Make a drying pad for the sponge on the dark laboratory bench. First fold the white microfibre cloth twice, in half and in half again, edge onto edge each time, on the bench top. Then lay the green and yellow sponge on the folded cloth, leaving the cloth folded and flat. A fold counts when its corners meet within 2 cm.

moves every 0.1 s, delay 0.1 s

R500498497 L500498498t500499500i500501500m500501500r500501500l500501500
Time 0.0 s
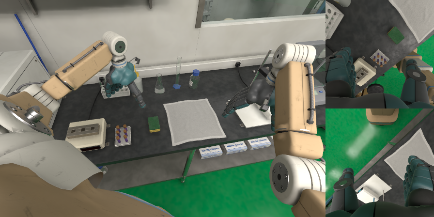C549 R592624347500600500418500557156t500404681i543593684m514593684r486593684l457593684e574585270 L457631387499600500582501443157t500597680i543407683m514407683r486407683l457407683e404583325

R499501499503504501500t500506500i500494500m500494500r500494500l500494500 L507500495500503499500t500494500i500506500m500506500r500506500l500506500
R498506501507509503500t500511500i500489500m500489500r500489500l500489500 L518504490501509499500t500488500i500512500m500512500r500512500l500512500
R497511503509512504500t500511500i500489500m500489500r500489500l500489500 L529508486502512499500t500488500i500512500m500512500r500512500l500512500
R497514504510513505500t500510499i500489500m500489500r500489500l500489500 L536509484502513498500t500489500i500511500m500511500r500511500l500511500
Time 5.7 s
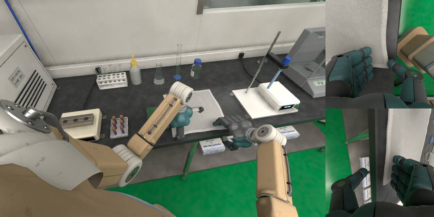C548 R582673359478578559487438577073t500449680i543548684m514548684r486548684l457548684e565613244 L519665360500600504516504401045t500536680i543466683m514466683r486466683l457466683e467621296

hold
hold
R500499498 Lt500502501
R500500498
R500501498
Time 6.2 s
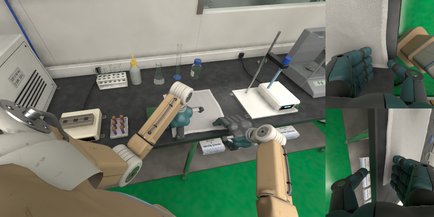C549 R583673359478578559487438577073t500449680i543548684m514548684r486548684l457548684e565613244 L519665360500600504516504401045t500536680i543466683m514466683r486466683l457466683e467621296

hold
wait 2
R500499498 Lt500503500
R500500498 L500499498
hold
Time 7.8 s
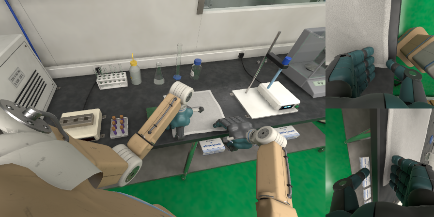C548 R583673358478578559487438577064t500455680i543544684m514544684r486544684l457544684e565613243 L519665360500600503516503401034t500533680i543473683m514473683r486473683l457473683e467621296

R500499495t500505500i500495500m500495500r500495500 Lt500495500i500505500m500505500r500505500l500505500
R500499495t500505500i500494500m500494500r500494500 Lt500495500
R500499496t500505500 Lt500495500i500505500m500505500r500505500l500505500
R501499496t500505500r500494500 Lt500495500i500504500m500504500r500504500l500504500
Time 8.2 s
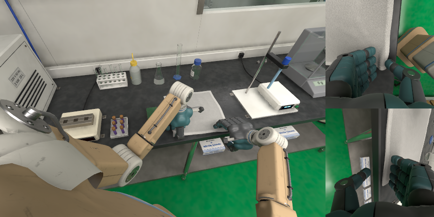C548 R583673357478578559487438577057t500459681i543542684m514542684r486542684l457542684e564614242 L519665360500600504516504401024t500528680i543478683m514478683r486478683l457478683e467621296

R501499496t500505500i500494500m500494500 Lt500495500i500504500m500504500r500504500l500504500
R500498495t500505500r500494500 Lt500495500i500504500m500504500r500504500l500504500
R500498495t500505500 Lt500495500i500504500m500504500r500504500l500504500
R500498496t500506500i500494500m500494500r500494500 Lt500495500i500504500m500504500r500504500l500504500
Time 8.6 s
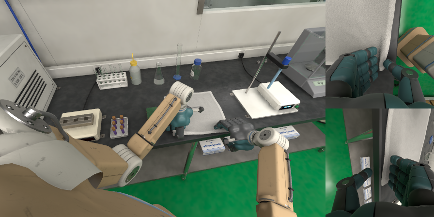C548 R583672356478578559487438577050t500464681i543540684m514540684r486540684l457540684e564614241 L519665360500600504516504401015t500524680i543483683m514483683r486483683l457483683e467621296

R500498496t500505500 Lt500495500i500504500m500504500r500504500l500504500
R500498496t500505500i500494500m500494500r500494500 Lt500495500i500504500m500504500r500504500l500504500
R501498496t500505500 Lt500495500i500504500m500504500r500504500l500504500
R501498496t500505500i500494500m500494500r500494500 Lt500495500i500504500m500504500r500504500l500504500
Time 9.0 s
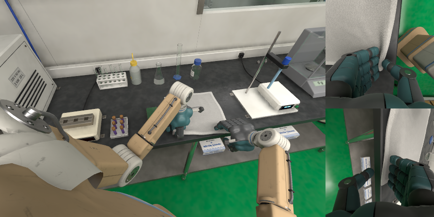C548 R583672355478578559487438577044t500469680i543539684m514539684r486539684l457539684e564615240 L519665360500600504516504401006t500519680i543487683m514487683r486487683l457487683e467621296

R500498496t500505500 Lt500495500i500504500m500504500r500504500l500504500
R500498496t500505500i500494500m500494500r500494500 Lt500494500i500504500m500504500r500504500l500504500
R500498496t500505500i500494499m500494499r500494499 Lt500499499i500505500m500505500r500505500l500505500
R500497497t500505500i500494499m500494499r500494499 Lt500499499i500505500m500502500r500505500l500505500
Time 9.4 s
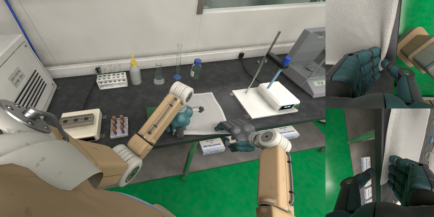C548 R583672354478578559487438577038t500474680i543537684m514537684r486537684l457537684e564616239 L519665360500600504516504401001t500517681i543490684m514490684r486490684l457490684e467621296

R501497497t500505500i500494499m500494499r500494499 Li500506500m500500499r500500499l500506500
R501497496t500505500 Lt500492498i500502499m500502499r500502499l500502499
Rt500505500i500499500m500499500r500499500 L500500497t500484494i500504497m500504497r500504497l500504497
R500497497t500505500 Lt500477490i500508496m500508496r500508496l500507496
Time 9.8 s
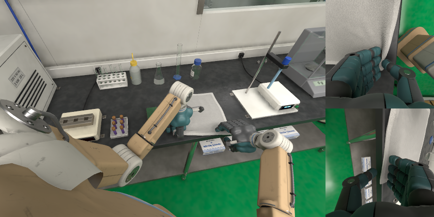C548 R584671353478578559487438578032t500479680i543536684m514536684r486536684l457536684e563616238 L519665360500600504516504401001t500519681i543492684m514492684r486492684l457492684e467621296

Rt500505500 Lt500477489l500508496
Rt500505500i500499500m500499500r500499500
Rt500505500i500499500m500499500r500499500
Rt500505500i500499500m500499500r500499500
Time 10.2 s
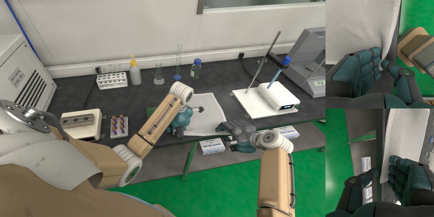C548 R584671352478578559487438578028t500484680i543538684m514538684r486538684l457538684e563616238 L519665360500600504516504401000t500517681i543492683m514492683r486492683l457492683e467621296

Rt500505500i500499500m500499500r500499500
Rt500505500i500499500m500499500r500499500
Rt500505500i500499500m500499500r500499500
Rt500505500i500499500m500499500r500499500
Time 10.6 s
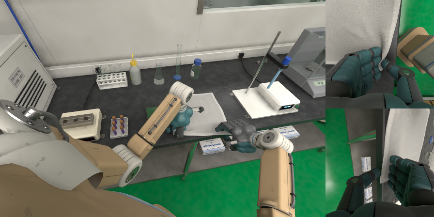C548 R584671352478578559487438578024t500489680i543539684m514539684r486539684l457539684e563616238 L519665360500600504516504401000t500517681i543492683m514492683r486492683l457492683e467621295

Rt500503499i500497500m500497500r500497500l500497500
R500499499t500508496i500494499m500494499r500494499l500494499
Rt500502500i500494500m500494500r500494500l500494500
R500499498i500495500m500495500r500495500l500495500
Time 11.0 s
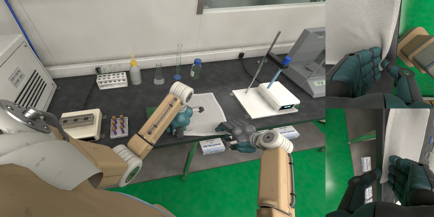C548 R584671352478578559487438578017t500494679i543536683m514536683r486536683l457536683e563616238 L519665360500600504516504401000t500517681i543492683m514492683r486492683l457492683e467621295

Ri500495500m500495500r500495500l500495500
Ri500495500m500495500r500495500l500495500
Ri500495500m500495500r500495500l500495500
Ri500495500m500495500r500495500l500495500
R500499498i500495500m500495500r500495500l500495500
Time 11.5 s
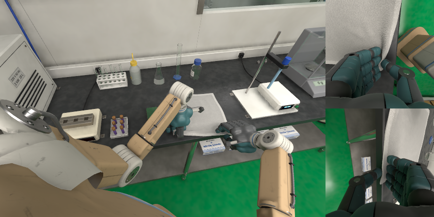C548 R584671352478578559487438577011t500493680i543530684m514530684r486530684l457530684e563616238 L519665360500600504516504401000t500517681i543492683m514492683r486492683l457492683e467621296

R500499498i500495500m500495500r500495500l500500499
R500499498i500494500m500494500r500494500l500501500
hold
R500499498i500494500m500494500r500494500
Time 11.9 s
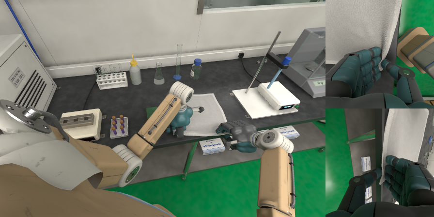C548 R584671353478578559487438577008t500493680i543527684m514527684r486527684l457527684e563616238 L519665360500600504516504401000t500517681i543492683m514492683r486492683l457492683e467621296

Ri500494500m500494500r500494500
Ri500494500m500494500r500494500
Ri500494500m500494500r500494500
Ri500493499m500493499r500493499
hold
R499500497i500493499m500493499r500493499 L500499498
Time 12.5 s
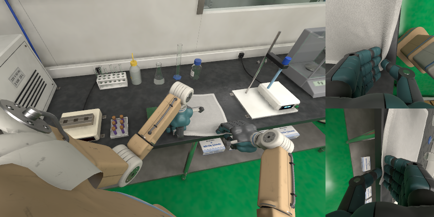C548 R584670353478578559487437577004t500493680i543523684m514523684r486523684l457523684e563616238 L519665360500600504516504401000t500517681i543492683m514492683r486492683l457492683e467621296

R499499497 L500498498
R500498497 L500496498
R500498498 L500496498
R500494497498500501500i500494500m500494500r500494500 L500494498501501500500
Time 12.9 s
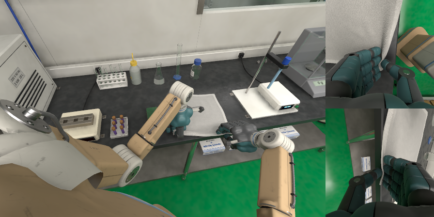C549 R584670352478578559487438577002t500493680i543521684m514521684r486521684l457521684e563616238 L519664360500600504516504401000t500517681i543492683m514492683r486492683l457492683e467621296

R500482494494501501500 L500485495505502498500
R500470492490502501500 L500476491509503496500
R499459492489502501500i500494500m500494500r500494500 L500468489510504495500
R499454493488502501500 L500464489510505495500
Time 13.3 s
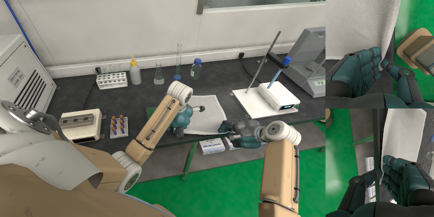C549 R584661350478583551490446584001t500493680i543520684m514520684r486520684l457520684e563615240 L519657357504599513513512402000t500517680i543492683m514492683r486492683l457492683e466623290

R500451495488503500500 L500463491511505496500
R500452496489504498500i500494500m500494500r500494500 L500464492511504497500
R499455497489504498500 L500466493511504497500
R499462497490503498500i500493499m500493499r500493499 L500472494510505497500
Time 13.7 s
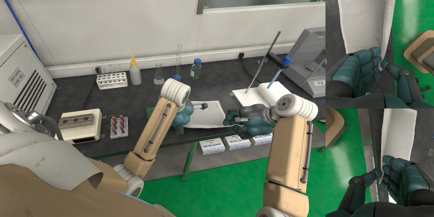C548 R584641348482591538494461592000t500493681i543519684m514518684r486518684l457519684e566609249 L519641354513595528507528404000t500516680i543492683m514492683r486492683l457492683e469624281

R499478498494502499500 L500484497
R499492498
hold
hold
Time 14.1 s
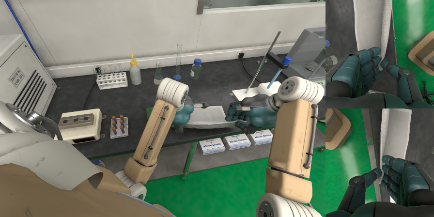C548 R584634347484594531496468595000t500493681i543518684m514518684r486518684l457518684e568604255 L519636354516593534505534406000t500516680i543492683m514492683r486492683l457492683e471625276

L500498498
hold
R499498499t500506498i500496499m500496499r500496499l500496499
Rt500513494i500493498m500493498r500493498l500493498
Rt500520489i500490496m500490496r500490496l500490496
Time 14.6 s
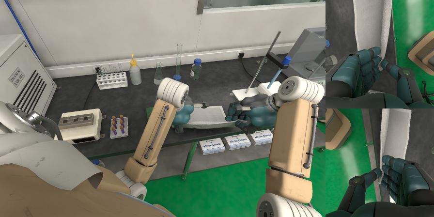C548 R584634347484594531496468595000t500493681i543517684m514517684r486517684l457517684e568604255 L519636354516593534505534406000t500516680i543492683m514492683r486492683l457492683e471625276

hold
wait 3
R501501513501501499500 L502502509500500502500
R501504528502501498500 L504506521499499503500
R501506539503501497500 L503511530498499504500
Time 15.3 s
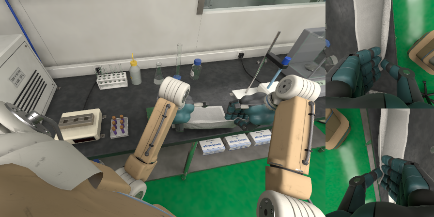C548 R584634352485593532496467594000t500494680i543516683m514516683r486516683l457516683e568603257 L519637357514593534505534406000t500516680i543492683m514492683r486492683l457492683e471624279

R501509544504502496500 L502515533499499504500
R501513543505503496500 L501519531499499504500
R500518539505503496500 L500523526499500503500
R499524533506502496500 L499525520499500503500
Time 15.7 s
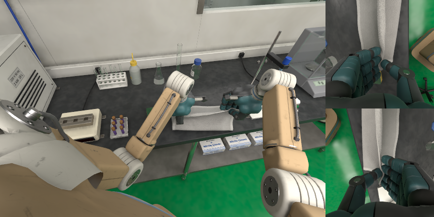C549 R585641371490593536497463593000t500494680i543516683m514516683r486516683l457516683e570592265 L520645371507595531504531405000t500516680i543492683m514492683r486492683l457492683e468621292

R498528528506502496500 L499527516500499503500
R499527519506503496500 L500524512500499503500
R500521510506503496500 L499519508499500504500
R500512502 L499510503
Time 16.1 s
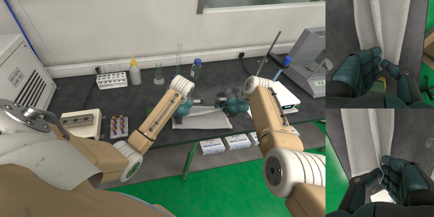C549 R584653383497591542498458591000t500494680i543516683m514516683r486516683l457516683e569582273 L520657378501596529503529404000t500516680i543492683m514492683r486492683l457492683e467620298

R500502498503500499500 L500503499
hold
hold
hold
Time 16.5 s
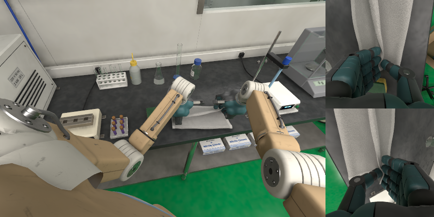C549 R584656384498589545498455589000t500494680i543516683m514516683r486516683l457516683e568582273 L520659379500596529503529404000t500516680i543492683m514492683r486492683l457492683e468619299

hold
Rt500511493i500495498m500495498r500495498l500495498 Lt500485493i500503498m500503498r500503498l500503498
Rt500493498i500504499m500504499r500504499l500504499 Lt500500498i500491500m500491500r500491500l500491500
Rt500477500i500511500m500511500r500511500l500511500 Lt500513500i500488500m500488500r500488500l500488500
Rt500475501i500513501m500513501r500513501l500513501 Lt500517501i500486500m500486500r500486500l500487500
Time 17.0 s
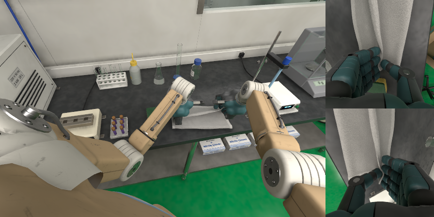C549 R584656384498589545498455589000t500492679i543517683m514517683r486517683l457517683e568582273 L520659379500596529503529404002t500516679i543488683m514488683r486488683l457488683e468619298

Rt500475502i500510501m500511501r500511501l500510501 Lt500518501i500485500m500483500r500484500l500486500
Rt500486501m500505500r500505500 Lt500510500m500489500r500489500
hold
Lt500501500i500498500m500498500r500498500l500498500
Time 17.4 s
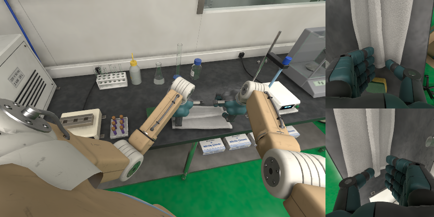C549 R584656384499589545498455589034t500469681i543529684m514529684r486529684l457529684e568582273 L520659379500596529503529404033t500531680i543472683m514472683r486472683l457472683e468619298

Rt500499500 L500498498
hold
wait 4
R498497494
hold
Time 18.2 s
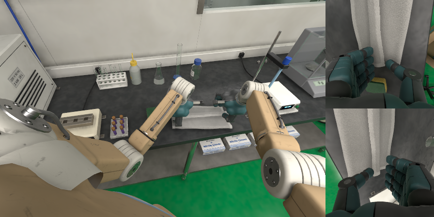C549 R584656384499589545498455589035t500468681i543529684m514529684r486529684l457529684e568582273 L520659379500596529503529404035t500532680i543471683m514471683r486471683l457471683e468619298

hold
hold
hold
R501483501500501499500t500497500i500503500m500503500r500503500l500503500 L502499505t500504500i500496500m500496500r500496500l500496500
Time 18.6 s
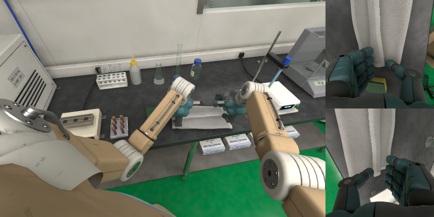C549 R584656384499589545498455589035t500468681i543529684m514529684r486529684l457529684e568583272 L520659379500596529503529404035t500532680i543471683m514471683r486471683l457471683e468619298

R503469505500501498500t500491500i500509500m500509500r500509500l500509500 L503500512t500505500i500495500m500495500r500495500l500495500
R511460501500501498500t500486500i500514500m500514500r500514500l500514500 L503499519i500495500m500495500r500495500l500495500
R520462488499501497500t500482500i500517500m500517500r500517500l500517500 L504498523
R524470473499501497500t500480500i500518500m500518500r500518500l500518500 L505497526
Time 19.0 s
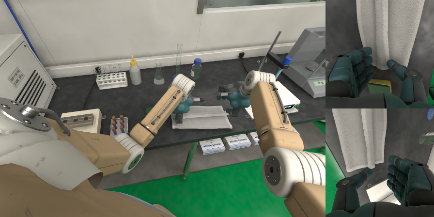C549 R588643385502589545498455589052t500461681i543538684m514538684r486538684l457538684e569581273 L522660386500596529503529404043t500536680i543467683m514467683r486467683l457467683e468617303

R524482460499502497500t500483500i500515500m500515500r500515500l500515500 L505497526
R523490454499502496500 L505497526501499500500
R520493453498502496500 L505497525
R520495454498502496500 L504498524
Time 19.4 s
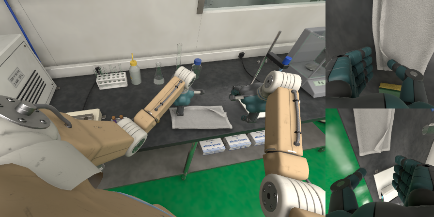C549 R598635368508589545498455590085t500444681i543555684m514555684r486555684l457555684e569595263 L524660398499596529503529404045t500537680i543466683m514466683r486466683l457466683e470610314

R521495454498502496500 L503497522501499499500
R521495453498502496500 L502493513500494497500
R521494453498502496500 L501489504498488495500
R521494453499502496500 L500486500497485495500
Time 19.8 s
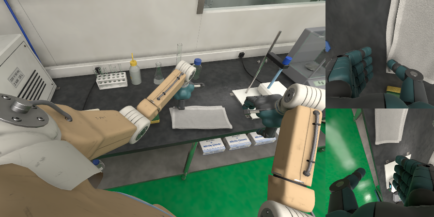C549 R607633349515589543498457590088t500442681i543555684m514555684r486555684l457555684e568606251 L525658406500596527510527404045t500537680i543466683m514466683r486466683l457466683e473604322

R521494453499502496500 L500484500497484495500
R521495453499501496500 L499485498497484495500
R522495454499502497500 L498486495497484496500
R520495456499502497500 L496488491497484496500
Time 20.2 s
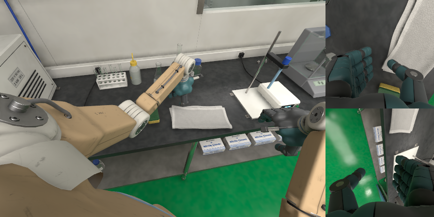C549 R616631329521588543498457590088t500442681i543555684m514555684r486555684l457555684e570614238 L525653407501597523536521409045t500537680i543466683m514466683r486466683l457466683e473601326

R518494460499502496500 L496491488497484496500
R515495467498502496500 L494495487497484496500
R511497475498502497500 L494497487496484496500
R506499485499501498500 L494499486496483496500
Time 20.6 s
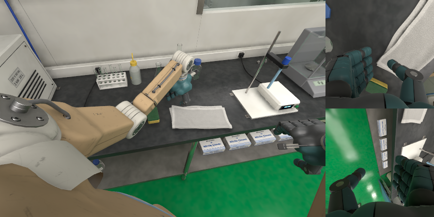C549 R623629314527587541498458591088t500442681i543555684m514555684r486555684l457555684e575618227 L523650402502598519559514420045t500537680i543466683m514466683r486466683l457466683e470602326

L495498486496483497500
L495498487496484497500
L494499487496484497500
L494500486496483497500
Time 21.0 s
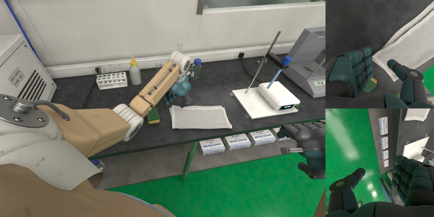C549 R624629312528587541498458591088t500442681i543555684m514555684r486555684l457555684e576619224 L521650397503599513578506438045t500537680i543466683m514466683r486466683l457466683e467604325

L495499485496483497500
L495499485496484498500
L495499486496484498500
L495499487496484498500
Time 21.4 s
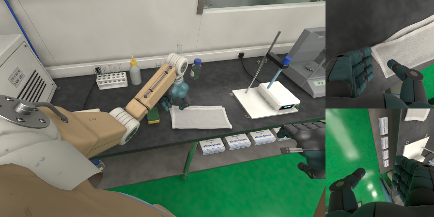C549 R624629312528587541498458591088t500442681i543555684m514555684r486555684l457555684e576619224 L518650391504600509592500460045t500537680i543466683m514466683r486466683l457466683e464606323

L494499486495484499500
L495498487495483499500
L496499488496483498500
L496499490496484499500
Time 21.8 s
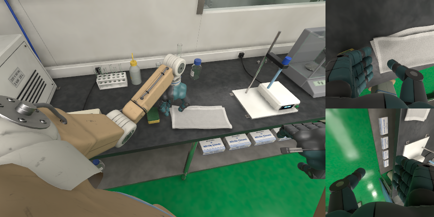C549 R624629312528587541498458591088t500442681i543555684m514555684r486555684l457555684e576619224 L516651385505600503599495485045t500537680i543466683m514466683r486466683l457466683e461607321

L497499492496485499500
L499498496497491500500
hold
L500498499500500500500
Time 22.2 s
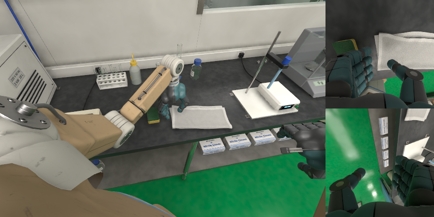C549 R624629312528587541498458591088t500442681i543555684m514555684r486555684l457555684e576619224 L515651383506600500600494503045t500537680i543466683m514466683r486466683l457466683e459608321

L500498498
R500498498
hold
hold
R500499500
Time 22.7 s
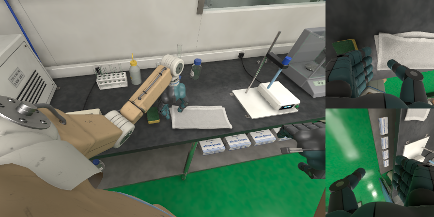C549 R624629311528587541498458591088t500442681i543555684m514555684r486555684l457555684e576619224 L515651383506600500600494503045t500537680i543466683m514466683r486466683l457466683e459608321

R501500501 L499498499
hold
hold
L502498499501501500500
